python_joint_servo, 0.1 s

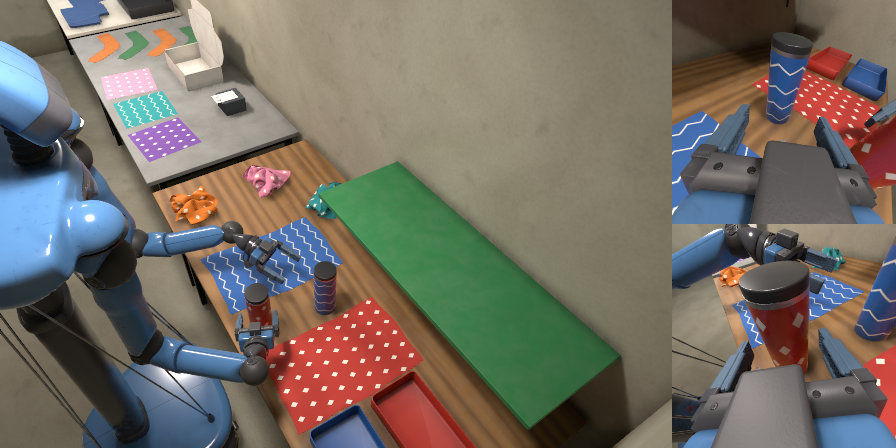R joints 47 -8 109 74 -113 -88, 381 -247 122, 41 85 -33, 90 -43 3, 94. L joints -26 6 96 48 -43 -50, 544 -138 137, 50 -81 -30, -85 -53 0, 94. Torso joints 672. Base. Camera 139 -1033 1348, 38 58 -72, 85 -53 2
right.servo_j([0.815, -0.143, 1.903, 1.287, -1.972, -1.529])
right.gripper.move(0.094)
left.servo_j([-0.456, 0.101, 1.668, 0.836, -0.751, -0.871])
left.gripper.move(0.094)
torso.move(0.672)
base.move(0.000, 0.000, 0.000)

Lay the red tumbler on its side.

right.servo_j([0.789, -0.150, 1.893, 1.279, -1.943, -1.538])
left.servo_j([-0.456, 0.101, 1.668, 0.836, -0.751, -0.872])
